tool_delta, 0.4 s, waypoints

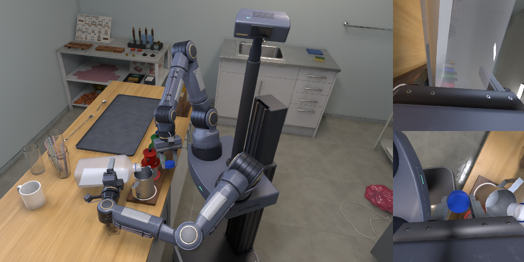R -67 815 916, 10 97 -24, -93 0 -37, 43. L -300 841 895, -12 0 99, -9 -100 -1, 89. Base. Camera 992, 3 57 82, 100 -6 0

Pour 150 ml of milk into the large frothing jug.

R500500500500500499496 L498505500500500515497 B500500500
